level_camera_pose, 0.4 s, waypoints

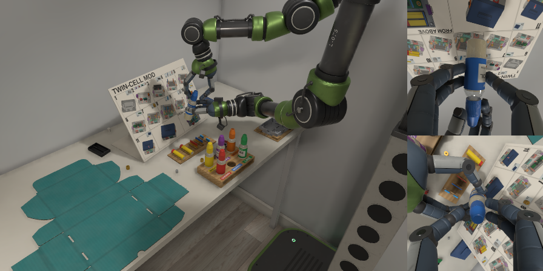R -15 498 991, -25 97 -2, -97 -25 1, 31, tips 0 -25 146, 12 23 147, -12 23 146. L -27 548 986, -85 24 47, -51 -15 -84, 25, tips 0 22 146, 12 -21 146, -12 -21 146. Base. Camera 1545, 2 57 82, 100 -3 0
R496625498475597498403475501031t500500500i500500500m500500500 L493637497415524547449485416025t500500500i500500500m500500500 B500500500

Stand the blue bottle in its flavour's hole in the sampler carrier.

R496625498476597498455487412032t500499500 L493637497420525555440483422010t500484495i500513495m500516494 B500499500
